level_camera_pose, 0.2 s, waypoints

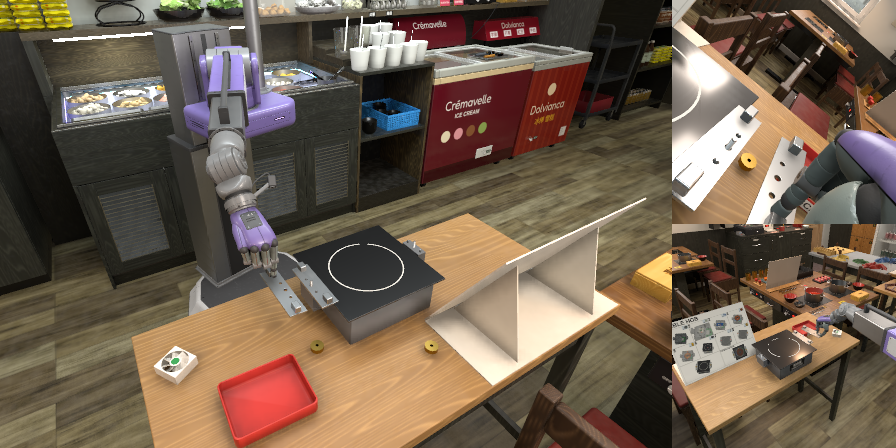R -142 541 667, 7 100 -6, 51 -9 -85, 0, tips 16 33 122, 18 62 122, 7 32 70, -8 28 64, -17 31 56. Base. Camera 668, 0 54 84, 100 0 0
R464635417507600494551491415000t500500500i500500500m500500500r500500500l500500500 B500500500

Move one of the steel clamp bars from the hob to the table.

R458646414506600493551491414000t503518493i501481494r500500499
